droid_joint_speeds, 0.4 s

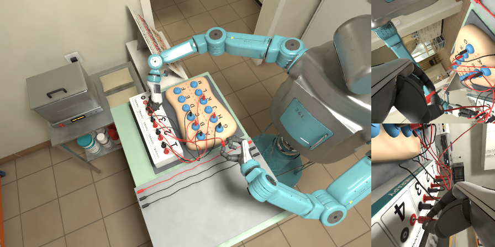R joints 89 59 -90 46 144 -60 -124, 629 -469 982, 60 -2 -80, 15 99 9, 0, tips 15 35 124, 16 56 125, 6 45 63. L joints 65 9 -41 85 100 -71 -122, 496 -108 1104, 43 -82 -37, 89 46 2, 2, tips 18 -34 106, 19 -57 107, 7 -45 63. Torso joints 303. Base. Camera 757 87 1896, -22 -39 -89, -83 56 -3

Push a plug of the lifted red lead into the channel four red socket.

[-0.02, 0.00, 0.01, 0.00, 0.01, 0.01, -0.01, 1.00, 0.000, 0.000, 0.000, 0.000, 0.000, 0.000, 0.000, 0.000, 0.000, 0.00, 0.00, 0.00, 0.00, 0.00, 0.00, 0.00, 0.99, 0.000, 0.000, 0.000, 0.000, 0.000, 0.000, 0.000, 0.000, 0.000, 0.000, 0.000, 0.000, 0.000]
